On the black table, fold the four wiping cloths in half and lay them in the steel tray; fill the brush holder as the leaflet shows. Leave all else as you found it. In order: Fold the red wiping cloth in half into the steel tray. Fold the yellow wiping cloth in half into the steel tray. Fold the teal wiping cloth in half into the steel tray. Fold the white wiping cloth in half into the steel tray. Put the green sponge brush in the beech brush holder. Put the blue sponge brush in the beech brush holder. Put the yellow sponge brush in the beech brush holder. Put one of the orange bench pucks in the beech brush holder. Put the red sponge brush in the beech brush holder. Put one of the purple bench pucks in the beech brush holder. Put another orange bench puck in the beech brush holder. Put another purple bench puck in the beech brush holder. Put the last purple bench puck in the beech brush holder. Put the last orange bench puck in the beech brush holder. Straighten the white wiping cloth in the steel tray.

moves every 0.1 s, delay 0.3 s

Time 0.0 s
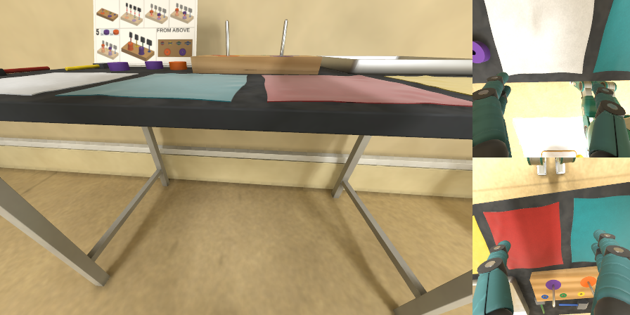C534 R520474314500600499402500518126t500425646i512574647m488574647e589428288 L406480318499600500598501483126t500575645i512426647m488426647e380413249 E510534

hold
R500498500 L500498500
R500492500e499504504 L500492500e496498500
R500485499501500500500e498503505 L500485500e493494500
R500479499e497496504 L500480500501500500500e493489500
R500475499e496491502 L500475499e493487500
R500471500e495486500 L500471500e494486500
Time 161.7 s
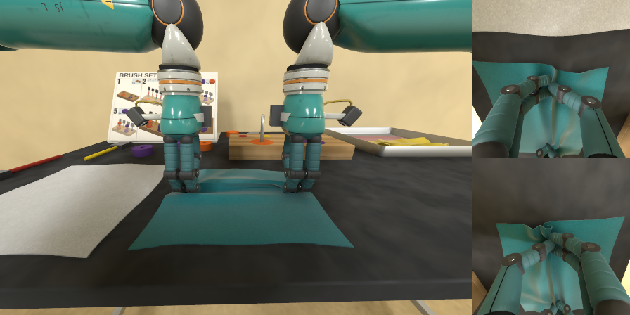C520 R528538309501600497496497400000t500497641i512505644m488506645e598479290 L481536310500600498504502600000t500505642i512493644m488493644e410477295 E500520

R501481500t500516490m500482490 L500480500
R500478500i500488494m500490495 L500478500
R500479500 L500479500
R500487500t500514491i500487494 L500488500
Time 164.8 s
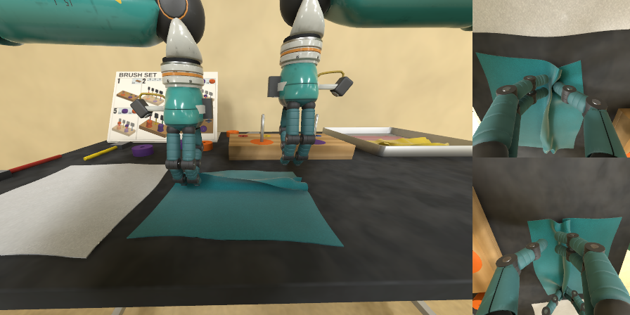C520 R528527318501600497496497400010t500486646i512513647m488513646e596474292 L481534314500600498504502600017t500518645i512484646m488484646e410476295 E500520

hold
Lm500501500
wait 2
R500500501503500500500 L500498500
R500500502507500500500 L500495500
R500501503512500500500 L500492500
R501502504514500500500 L500490500
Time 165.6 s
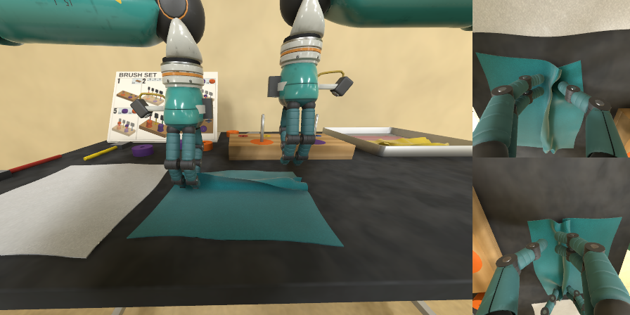C520 R528527318501600497496497400010t500486646i512513647m488513646e596474292 L481534314500600498504502600022t500520646i512481646m488481647e410476295 E500520

R501501505514500500500 L500489501501500500500
R500501505513500501500 L500490503502500500500t500495500i500503501m500505500
R500502505509500501500 L500493506505500500500i500504501
R500503505505500500500 L501495509508500500500i500504500m500505500
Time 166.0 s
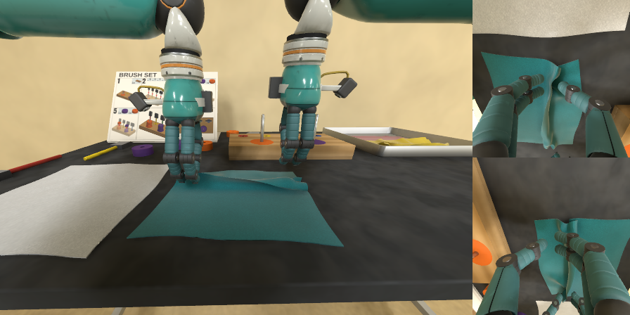C520 R528528319501599513496513401010t500486646i512513647m488513646e598474291 L481531314500600498504502600022t500520646i512481646m488481647e410475295 E500520

R500503506503500499500 L501497512509500499500t500497499m500502499
R500503506 L501498514510500499500t500493497i500505498m500505498
R501502506 L500499514511500500500t500499500i500502500m500501500
R501502505 L501499514511500500500t500501501
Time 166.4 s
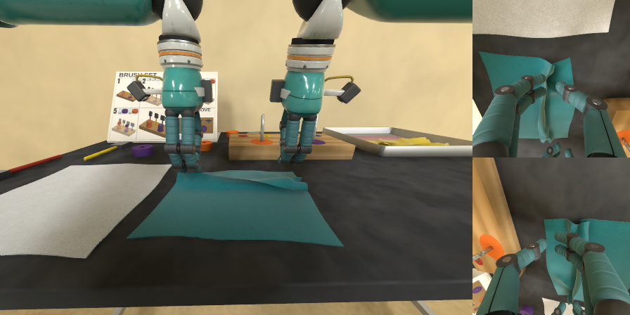C520 R528528322501596527496527404010t500486646i512513647m488513646e600474290 L481527317500600508504492600013t500515646i512484647m488486647e410472295 E500520

R500502504 L501499511509500499500
R500502503 L500499508507500499500
R500501502 L500500504t500501500
hold
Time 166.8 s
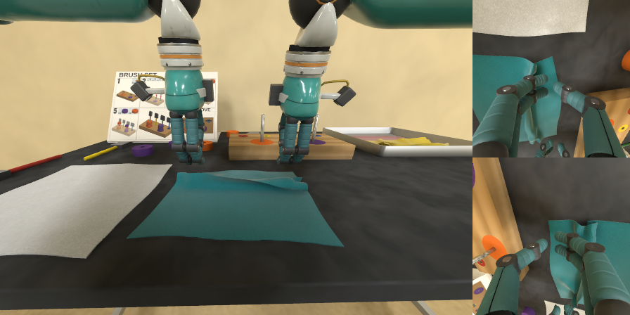C520 R528529325502596528496528404010t500486646i512513647m488513646e599475290 L482526323501598522504478598008t500513645i512487646m488487646e410472295 E500520

hold
L500500500
Rt500504500i500496500m500497501 Lt500496500i500504500m500504500
R500502500501500500500t500506498i500495498m500496499 L500503500501500500500t500494497i500505498m500505498
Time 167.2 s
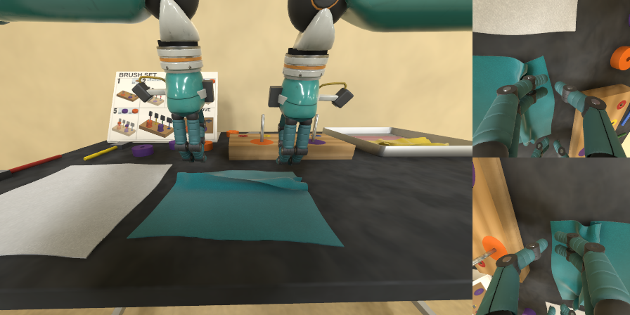C520 R528530326502596528496528404010t500486646i512513647m488513646e599475290 L482526325501596528504472596011t500514646i512486647m488487647e409472295 E500520

R500504500502500500500t500503500i500497500m500497500 L500506500503500500500t500497500i500503500m500503500
R500506501504500500500t500506498i500494498m500495498 L501509500504500500500t500494497i500505498m500505498
R500508501505500500500t500512495i500490496m500491496 L501510500505500500500t500488495i500510496m500510496
R500510501505500500500t500499500i500501500m500500501 L501512499505501500500t500499500i500501500m500501500
R500509501505500500500t500496502 L501512499505501500500t500496499i500504499m500504499
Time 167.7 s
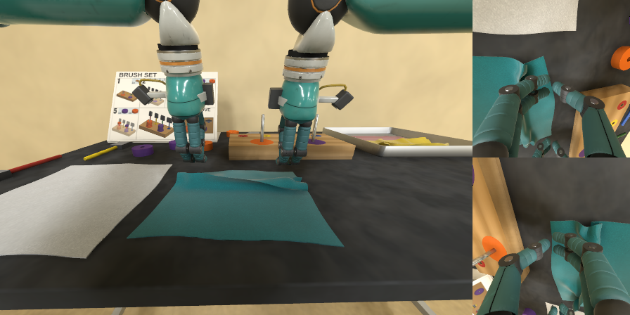C520 R528531326502596529496529404003t500490645i512509646m488510646e599476290 L482527325501596529504470595003t500510644i512490646m488491646e409473294 E500520

R499507501505500500500i500504502m500504502 L501509500504500500500t500506503i500496502m500495502
R500505500i500502501 L500506500503500500500m500496502
R500503500501500500500 L500504499
Li500498501m500498501
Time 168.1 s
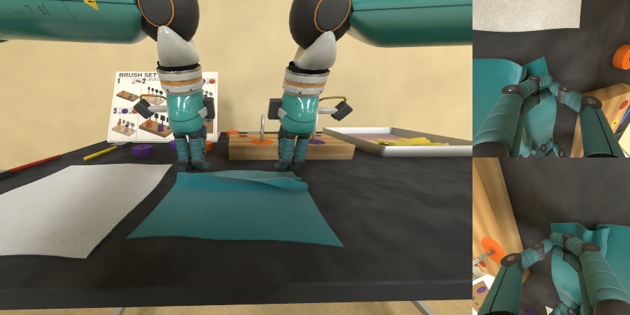C520 R528535326502593537496537407000t500491645i512508646m488508646e600478289 L482533325502593537505463593000t500505643i512494645m488495645e409476294 E500520

L500500500
hold
hold
L500501500
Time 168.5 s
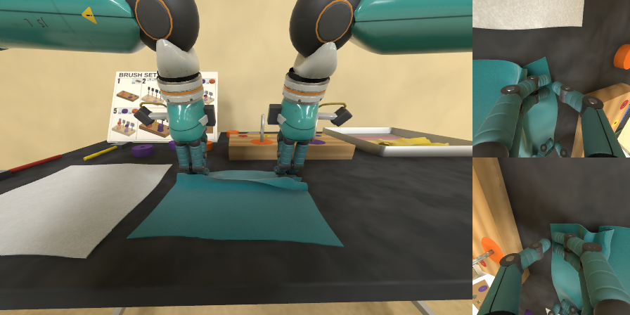C520 R528536326502592539496539408002t500490645i512509646m488509647e600479289 L482534325502592539505461592002t500510645i512491646m488491647e408477294 E500520

R500501500
R500502500 L500502500
R500502500
R500502500 L500502500
R500502500 L500502501
R500502502 L500502504
